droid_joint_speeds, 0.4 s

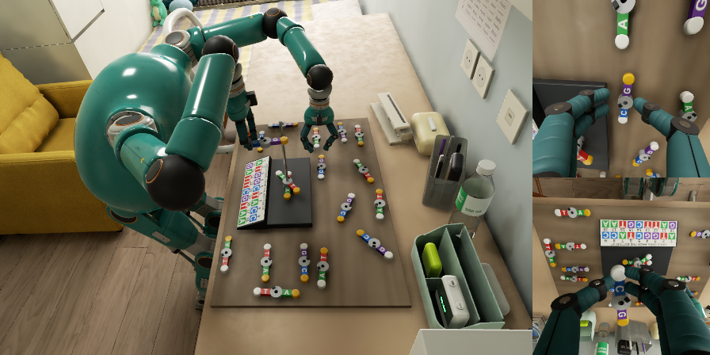R joints 117 83 -50 134 119 -100 -10, 345 -188 1036, 9 4 -100, -7 100 3, 10, tips 0 -16 145, 12 12 146, -12 10 146. L joints 116 43 -89 88 -78 73 67, 520 19 830, -4 -10 -99, 100 -2 -4, 30, tips 0 24 145, 12 -23 146, -12 -23 147. Torso joints 390. Base. Camera 498 -885 1588, -13 71 -69, 99 6 -13

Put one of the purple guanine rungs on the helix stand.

[0.35, -0.50, -0.21, -0.24, -0.01, -0.07, 0.81, 1.00, 0.000, 0.000, 0.000, 0.000, 0.000, 0.000, 0.000, 0.000, 0.000, -0.08, -0.05, -0.03, -0.10, -0.05, -0.05, -0.14, 0.76, 0.000, 0.000, 0.000, 0.000, 0.000, 0.000, 0.000, 0.000, 0.000, 0.001, 0.000, 0.000, 0.000]
